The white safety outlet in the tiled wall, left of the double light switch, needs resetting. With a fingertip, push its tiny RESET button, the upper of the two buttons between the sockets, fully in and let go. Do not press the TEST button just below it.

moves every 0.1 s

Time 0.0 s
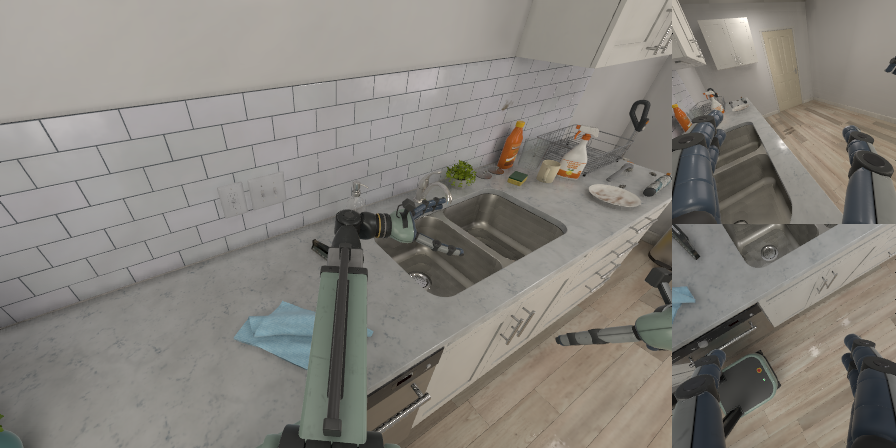C538 R615615320498590544600501503126t500425646i512574647m488574647e602572276 L568613394599507508507524403126t500575645i512426647m488426647e506611364

R501499499 L500499499
L498500503500498500500
L495501509499495501500
L489503519497490501500
R500500500 L483505527496486501500
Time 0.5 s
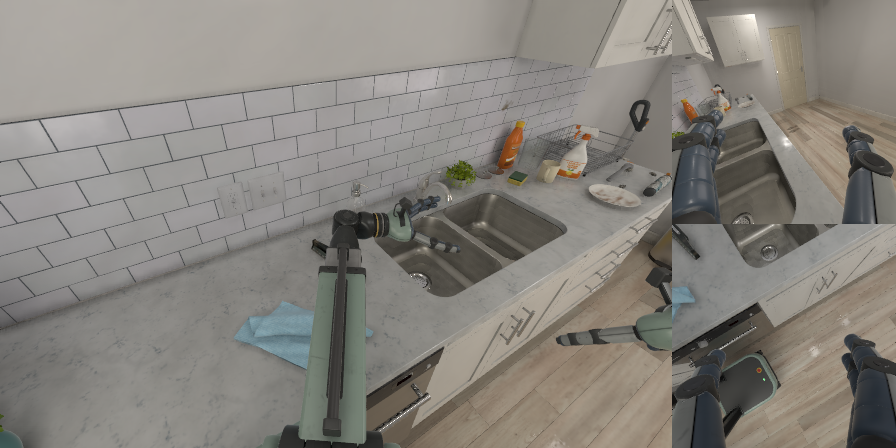C538 R615615320498590543600501503126t500425646i512574647m488574647e602571276 L566614399598508515513522403126t500575645i512426647m488426647e505611364

L476506533495482501500
L471508538495479501500
L465508539495477501500
L462509539495476501500
L458509538495476501500
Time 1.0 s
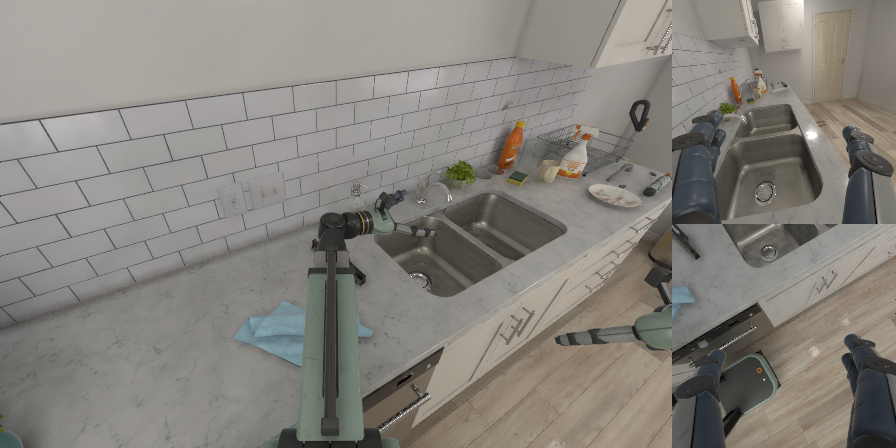C538 R615615320498590543600501503126t500425646i512574647m488574647e602572276 L552618416589511544542516411126t500575645i512426647m488426647e499613364

L456509536495476500500
L452508534496475500500
L450508532496475500500
L447508529497475500500
L445508527497475499500
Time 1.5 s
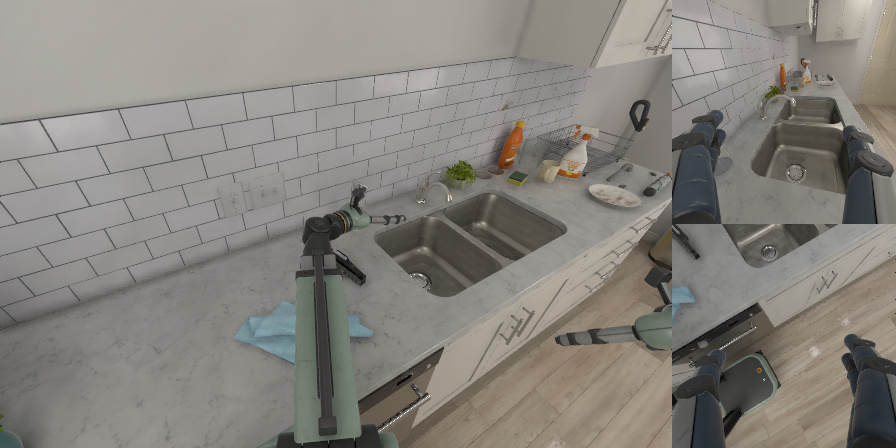C538 R615615320498590543600501503126t500425646i512574647m488574647e602572276 L530622431568515572571511431126t500575645i512426647m488426647e492614362

L443508524498475499500
L441508521498475498500
L439507518499476498500
L438506515499475498500
L437506512500475499500
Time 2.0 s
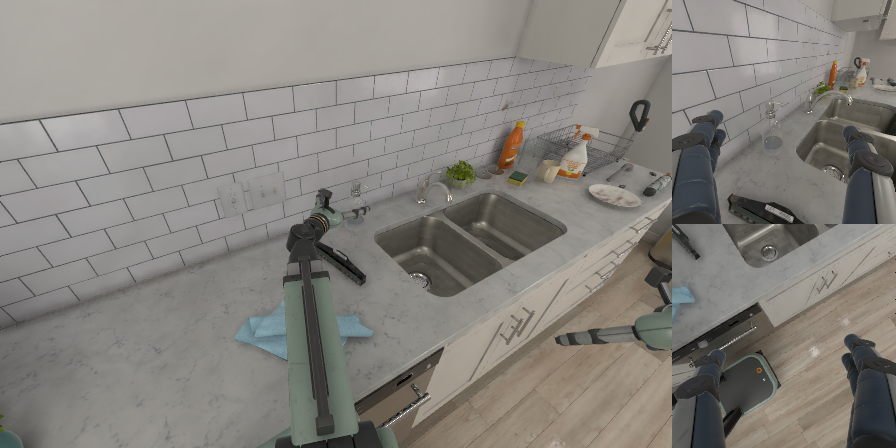C538 R615615320498590543600501503126t500425646i512574647m488574647e602572276 L503626440539515591591507460126t500575645i512426647m488426647e485617360

L435506510500475499500
L434505507501476498500
L434504504501476498500
L434504500502476498500
R501499499 L434504497503476499500
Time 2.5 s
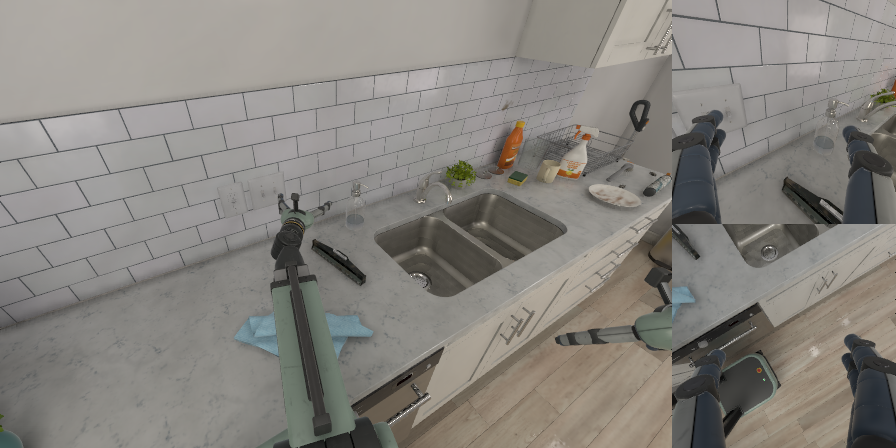C538 R615615320498590543600501503126t500425646i512574647m488574647e602572276 L474628443505513599600504494126t500575645i512426647m488426647e478620358

L434504495503476499500
L434503493504476499500
L434503491504477499500
L434503490504477500500
L435504489504478500500
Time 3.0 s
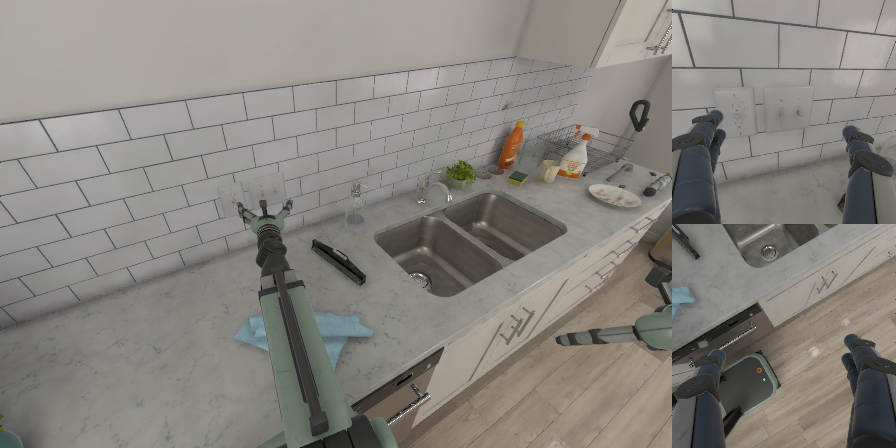C538 R615615320498590543600501503126t500425646i512574647m488574647e602571276 L444630439472507596596502528126t500575645i512426647m488426647e471623357

L436505489505478500500
L438507490505479501500
L440510493505480501500
L446512498504483501500
L454513504503487501500
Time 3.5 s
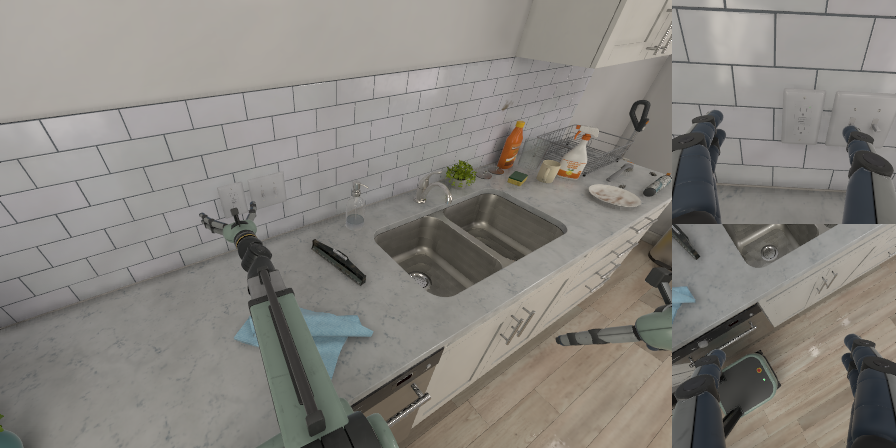C538 R615615320498590543600501503126t500425646i512574647m488574647e602571276 L418634437446501584584500554126t500575645i512426647m488426647e462629361

L466513508502491500500
L476511509501494500500
L486509508500496500500
hold
L498501502
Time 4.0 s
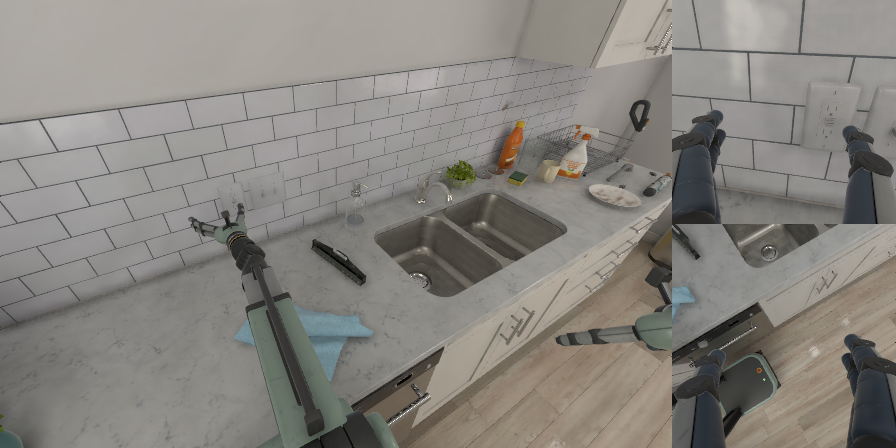C538 R615615320498590543600501503126t500425646i512574647m488574647e602571276 L409638440440500580580500560126t500575645i512426647m488426647e456634368

hold
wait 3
L501498499
L502497499
hold
L502497499
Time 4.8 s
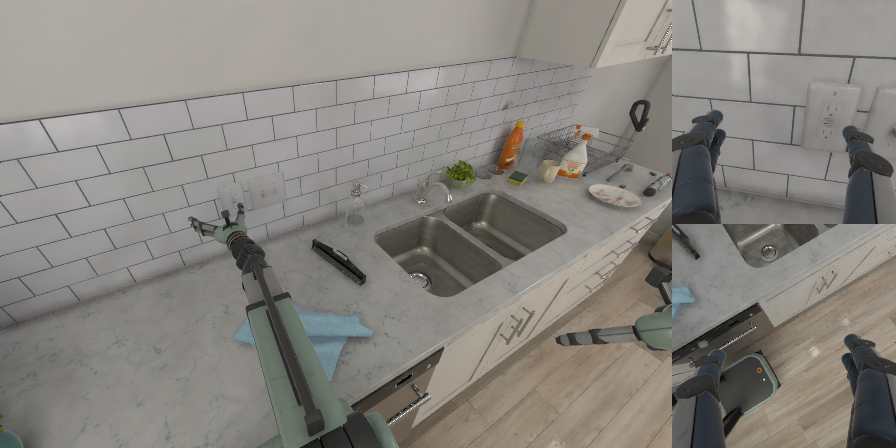C538 R615615320498590543600501503126t500425646i512574647m488574647e602571276 L409638440440500580580500560126t500575645i512426647m488426647e456634368

hold
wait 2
L495502507
L489504514
L485506519
L486504520
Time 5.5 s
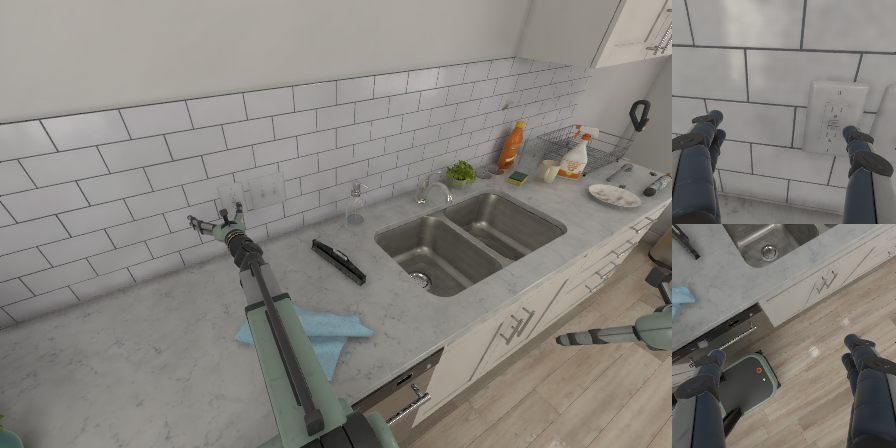C538 R615615320498590543600501503126t500425646i512574647m488574647e602571276 L406639444440500580580500560126t500575645i512426647m488426647e453635372

L489502516
L493500512
L495499508
L497498506
L497498505
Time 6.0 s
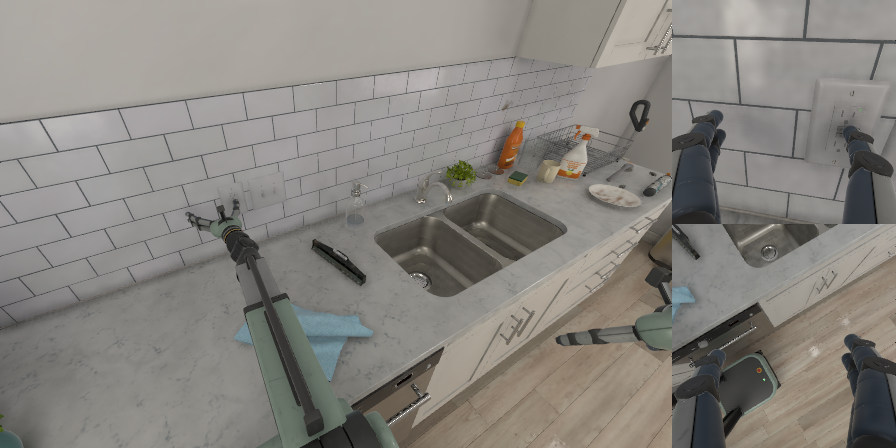C538 R615615320498590543600501503126t500425646i512574647m488574647e602571276 L402640449440500580580500560126t500575645i512426647m488426647e450636378

L498498504
L498499504
L498499504
hold
hold
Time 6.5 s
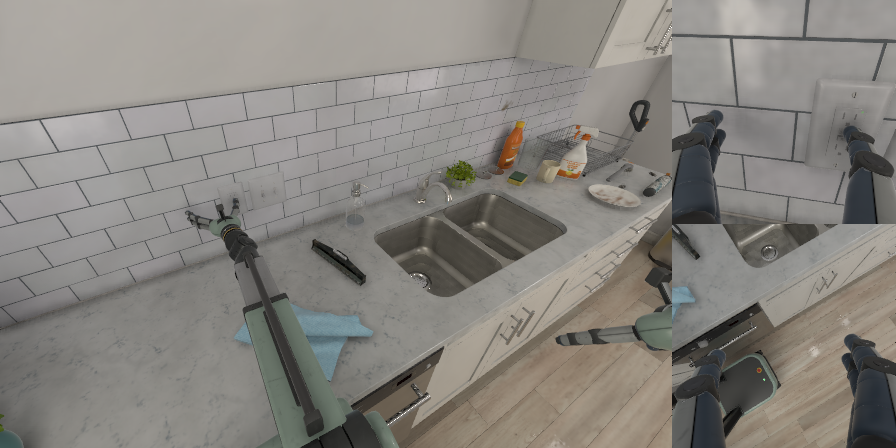C538 R615615320498590544600501503126t500425646i512574647m488574647e602572276 L402640451441500581581500559126t500576645i512426647m488426647e449636379

hold
L503499496
L508499488
L516499474
L523499461
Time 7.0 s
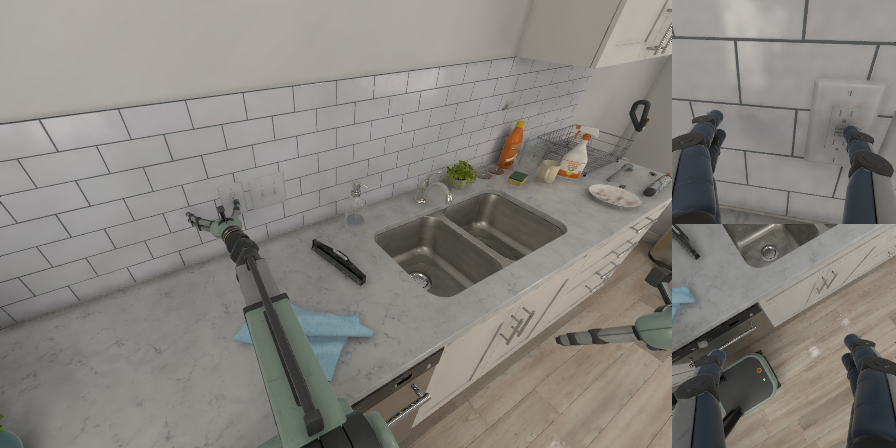C538 R615615320498590543600500503126t500425646i512574647m488574647e602571276 L404640447440500580580500560126t500575645i512426647m488426647e451636375

L529499449
L532499445
L530499449
L525499458
L516499474
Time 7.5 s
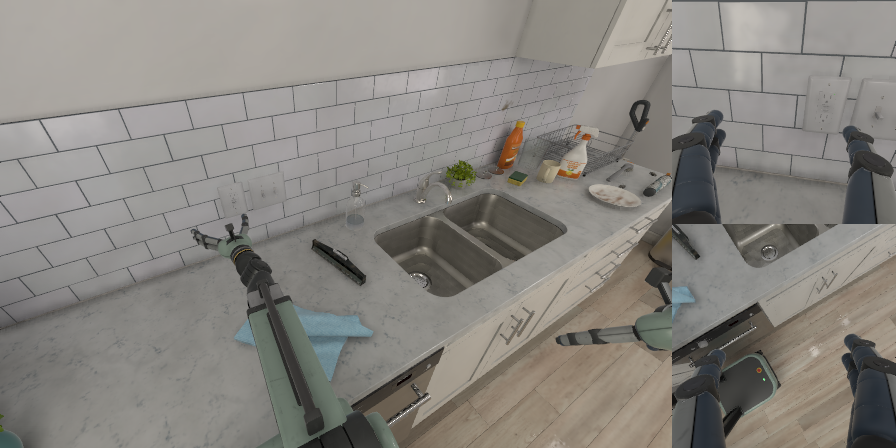C538 R615615320498590543600500503126t500425646i512574647m488574647e602572276 L416640426440500580580500560126t500575645i512426647m488426647e463635355

L508499487
hold
hold
hold
hold
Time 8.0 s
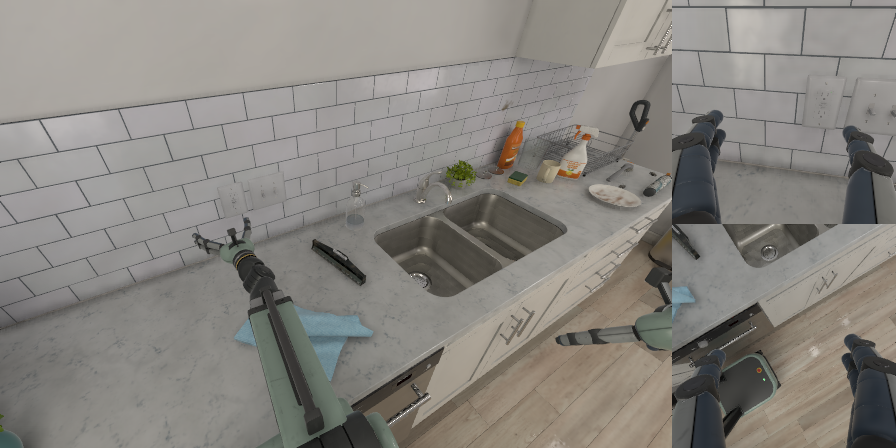C538 R615615320498590543600501503126t500425646i512574647m488574647e602571276 L418640423440500580580500560126t500575645i512426647m488426647e465635352

hold
hold
hold
hold
hold
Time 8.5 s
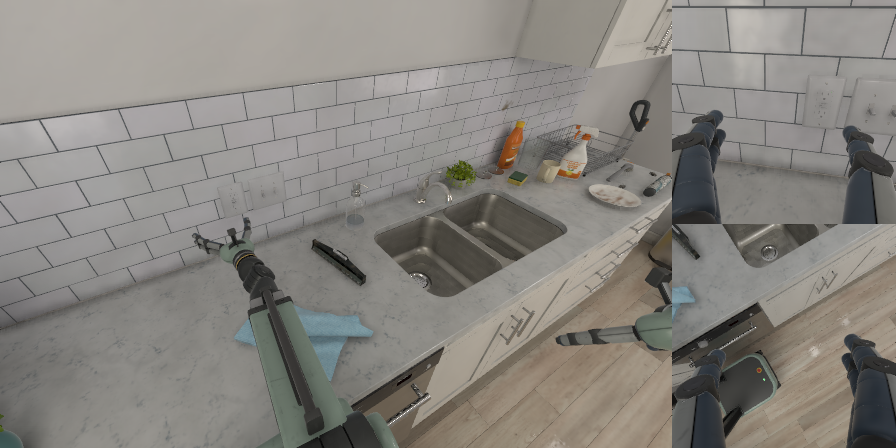C538 R615615320498590543600501503126t500425646i512574647m488574647e602571276 L417640423440500580580500560126t500575645i512426647m488426647e465635352

done
